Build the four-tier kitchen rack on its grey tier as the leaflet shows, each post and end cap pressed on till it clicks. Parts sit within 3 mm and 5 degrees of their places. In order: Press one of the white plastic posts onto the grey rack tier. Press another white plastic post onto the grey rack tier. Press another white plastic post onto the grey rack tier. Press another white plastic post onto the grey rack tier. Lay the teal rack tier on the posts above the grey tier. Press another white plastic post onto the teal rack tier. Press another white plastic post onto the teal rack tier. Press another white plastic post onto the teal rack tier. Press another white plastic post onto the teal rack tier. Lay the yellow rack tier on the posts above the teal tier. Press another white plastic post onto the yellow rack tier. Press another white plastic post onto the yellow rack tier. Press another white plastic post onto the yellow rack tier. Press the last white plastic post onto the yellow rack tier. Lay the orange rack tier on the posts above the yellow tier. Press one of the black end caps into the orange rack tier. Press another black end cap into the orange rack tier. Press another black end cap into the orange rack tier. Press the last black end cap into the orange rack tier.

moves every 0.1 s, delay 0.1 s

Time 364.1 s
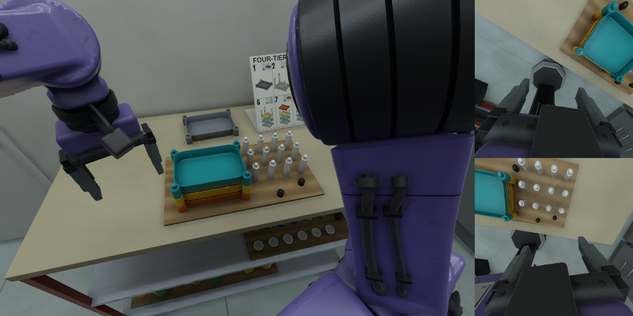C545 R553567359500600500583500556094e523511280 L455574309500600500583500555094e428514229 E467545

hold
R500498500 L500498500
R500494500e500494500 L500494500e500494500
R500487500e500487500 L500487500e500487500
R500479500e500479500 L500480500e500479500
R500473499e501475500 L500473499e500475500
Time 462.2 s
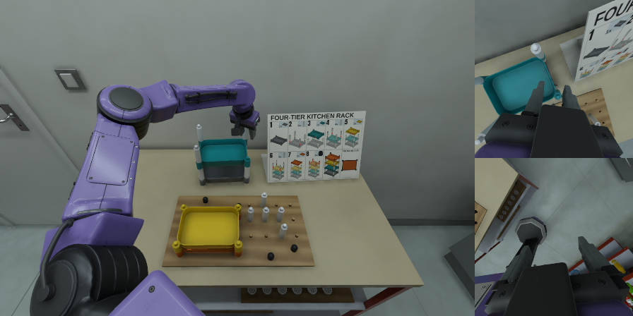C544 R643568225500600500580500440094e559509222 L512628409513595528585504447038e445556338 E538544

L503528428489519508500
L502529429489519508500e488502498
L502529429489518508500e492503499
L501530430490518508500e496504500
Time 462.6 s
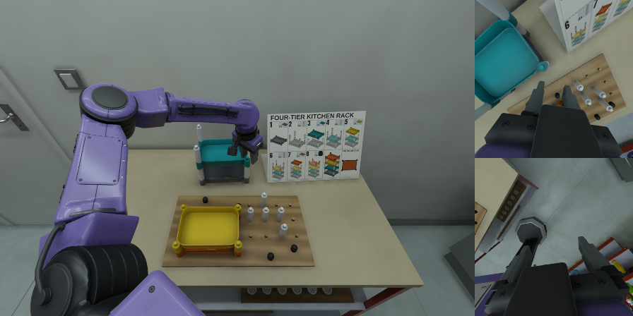C544 R643568225500600500580500440094e559509222 L514639382509599513569503428038e440556337 E538544

L502531430491517508500e501503501
L502533432491516507500
L502534436492514506500
L501531450494511505500
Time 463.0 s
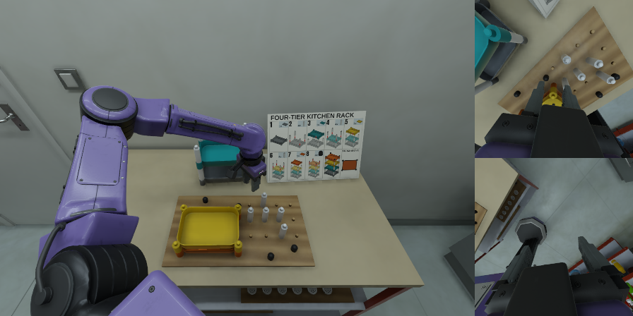C544 R643568225500600500580500440094e559509222 L515648362503600504557502418038e441557338 E538544

L500526466496507503500
L500516483
hold
hold
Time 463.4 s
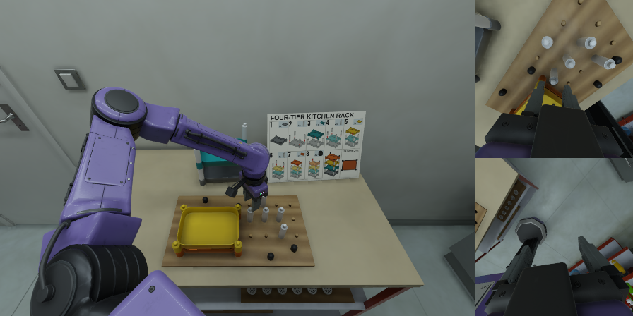C544 R643568225500600500580500440094e559509222 L515655354500600500551500414038e444558338 E538544

hold
hold
L500506500
L500514500
L499525500e506512504
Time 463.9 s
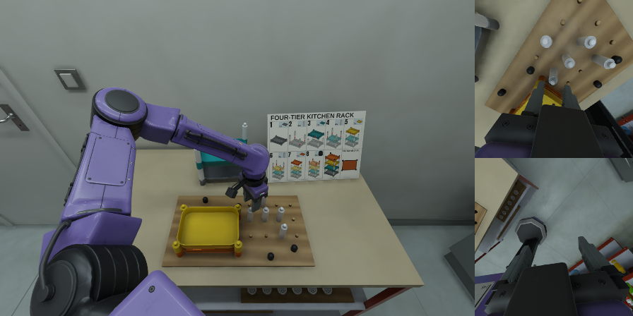C544 R643568225500600500580500440094e559509222 L515656354500600500551500414038e445558339 E538544

L499532500e509516505
L499535500e509517505
L500534500e512516505
L500527500
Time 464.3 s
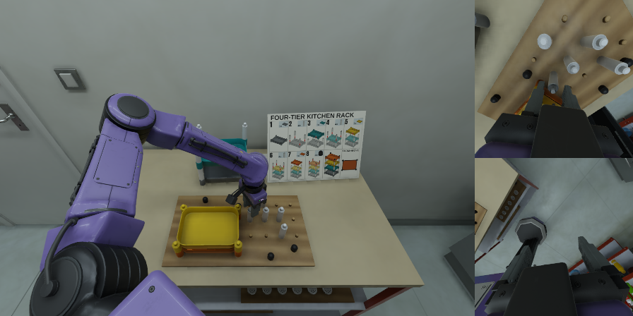C544 R643567224500600500580500440094e559509222 L515666353500600500551500414038e448563340 E538544

L500520499
L500511500
hold
hold
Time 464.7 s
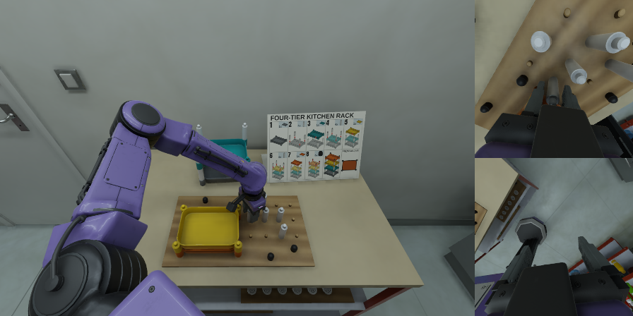C544 R643568225500600500580500440094e559509222 L515673353500600500551500414038e450566341 E538544

L500500500500500500462
hold
hold
hold
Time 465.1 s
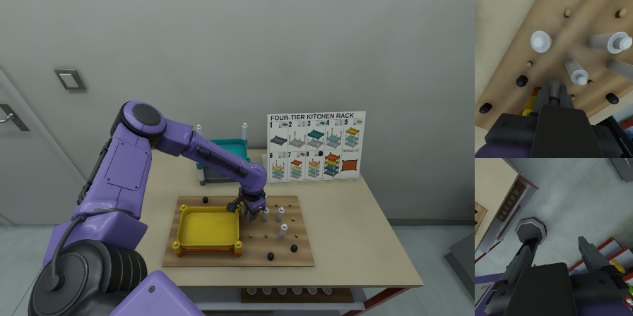C544 R643568225500600500580500440094e559509222 L515674353500600500551500414021e450566341 E538544

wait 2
L500493500
L500486501
L499473508
L499465518e487489496
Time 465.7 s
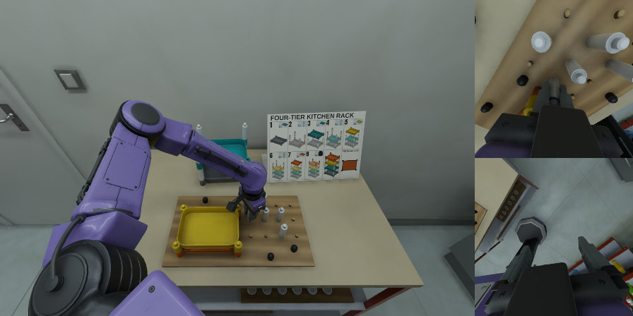C544 R643568224500600500580500440094e559509222 L515671354500600500551500414021e449564341 E538544

L499457531e487489496
L498455541e489490496
L498455548e495490497
L498456551e500492498
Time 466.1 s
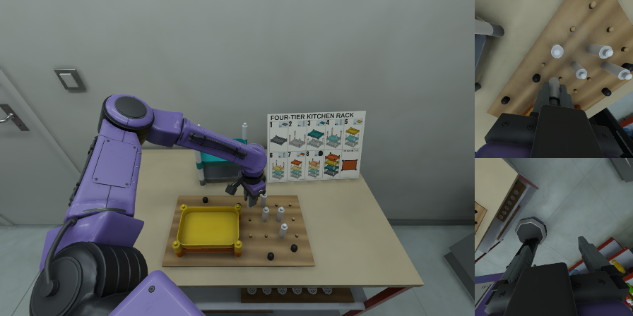C544 R643568225500600500580500440094e559509222 L514657364500600500551500414021e445560339 E538544

L498456552
L498457552
L498458552
L498459553
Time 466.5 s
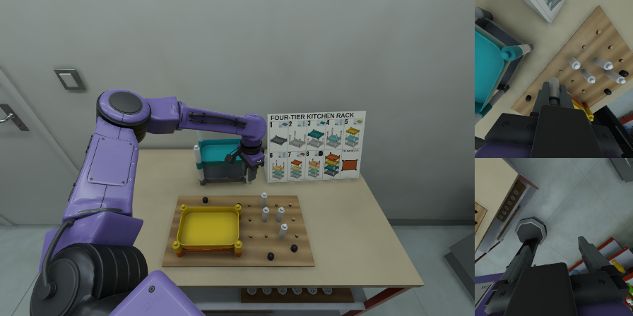C544 R643568225500600500580500440094e559509222 L513640384500600500551500414021e447558339 E538544

L498462553
L498468551
L499485537
L500501521
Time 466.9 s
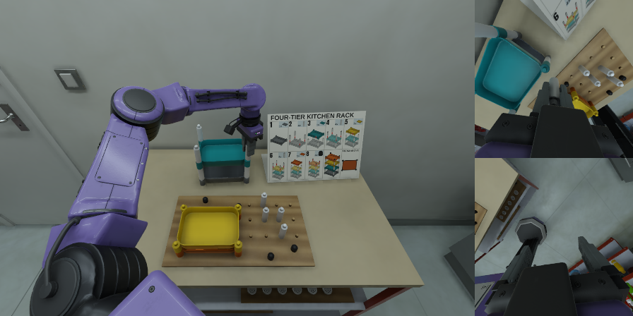C544 R643568224500600500580500440094e559509222 L512629401500600499551499414021e456558340 E538544

L500509507
hold
hold
hold
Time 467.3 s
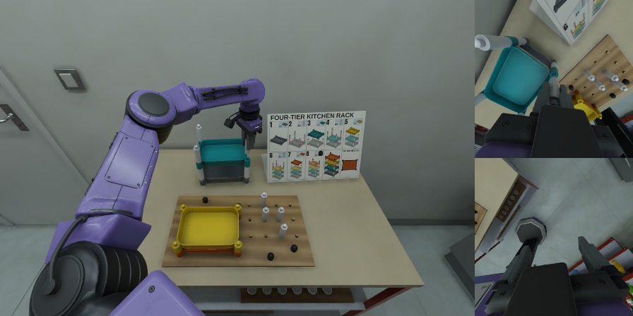C544 R643568224500600500580500440094e559509222 L512631403500600500551500414021e458560340 E538544

hold
L501507499
L501513499
L501518499e500510502
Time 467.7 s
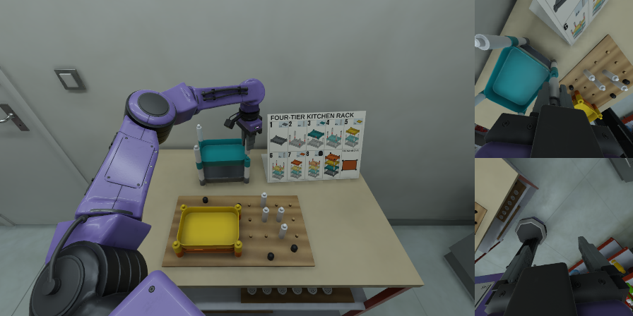C544 R643568225500600500580500440094e559509222 L512632402500600500551500414021e458560341 E538544

L500518500
L500517500
L500516501
L500515500
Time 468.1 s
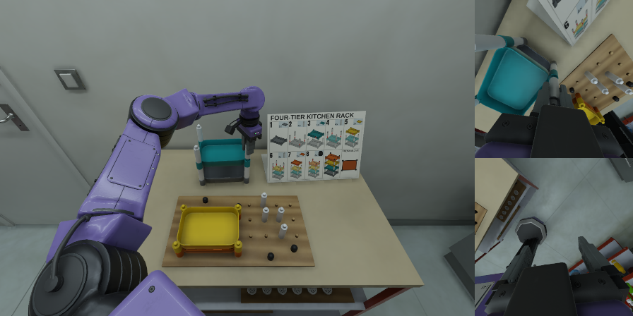C544 R643568225500600500580500440094e559509222 L512638402500600500551500414021e459564341 E538544

L500513501
L500511501
hold
hold
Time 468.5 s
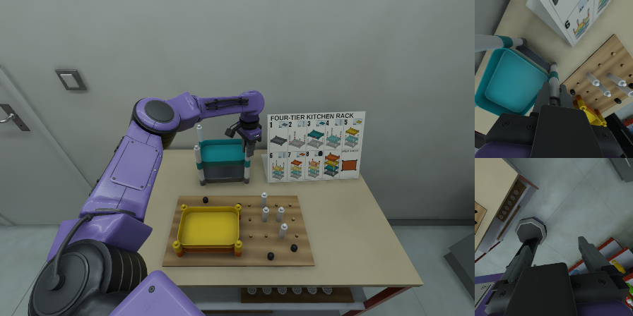C544 R643568225500600500580500440094e559509223 L512640404500600501551501414021e460565343 E538544

hold
hold
L500503500
L500498500
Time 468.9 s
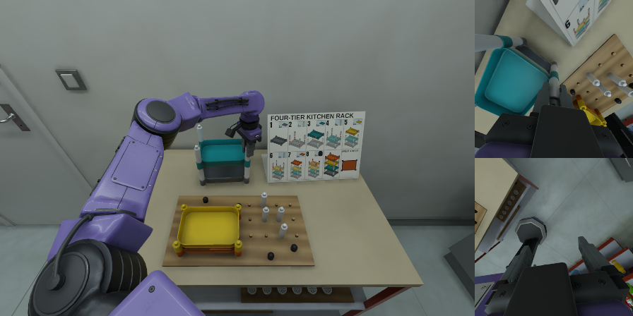C544 R643568225500600500580500440094e559509223 L512640403500600500551500414021e460565342 E538544

L500497500
hold
hold
L500497498
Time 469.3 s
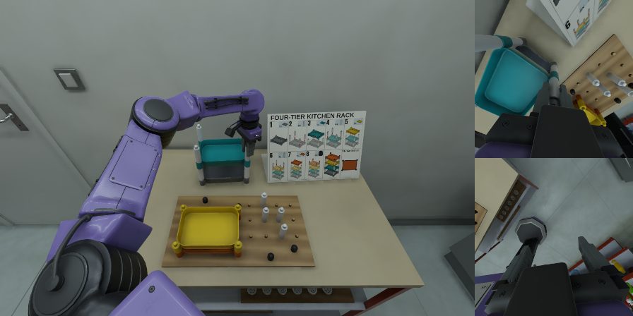C544 R643568224500600500580500440094e559509222 L512639402500600500551500414021e459564341 E538544

hold
hold
hold
hold
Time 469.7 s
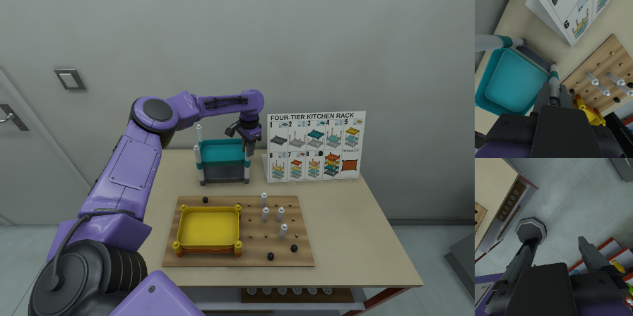C544 R643568224500600500580500440094e559509222 L512639402501600500551499414021e458563341 E538544

hold
L500498500
hold
hold
hold
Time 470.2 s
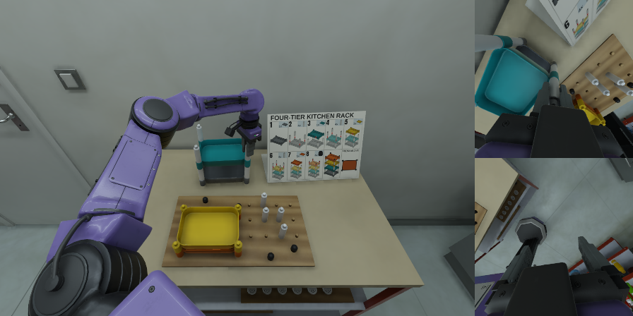C544 R643568224500600500580500440094e559509222 L512639402500600500551499414021e458563341 E538544

L499501499
L499503499
hold
L500501500500500500517
L500499500500500500500
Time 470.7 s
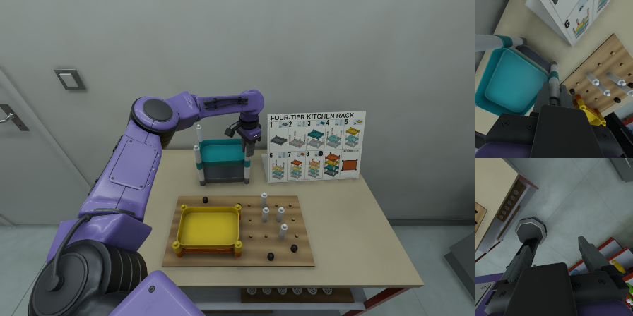C544 R643568225500600500580500440094e559509222 L512640402500600500551500414038e458564341 E538544

hold
hold
L500499500
L500491500
L500481500
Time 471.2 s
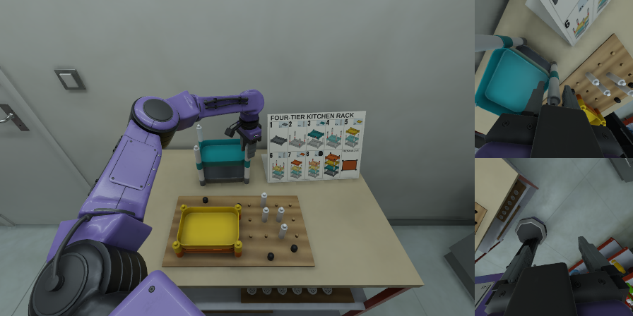C544 R643568225500600500580500440094e559509222 L512639402500600500551500414038e458563341 E538544

L500465499
L499455497500499500500e493483496
L495461492500493500500
L491476486500486501500
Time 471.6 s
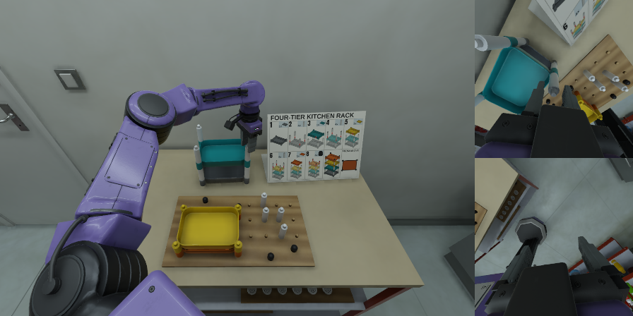C544 R643568224500600500580500440094e559509222 L512628402500600500552500414038e456558340 E538544

L488493482499480501500
L488502481499477501492
L489507482499476501500
L490508483499476501500
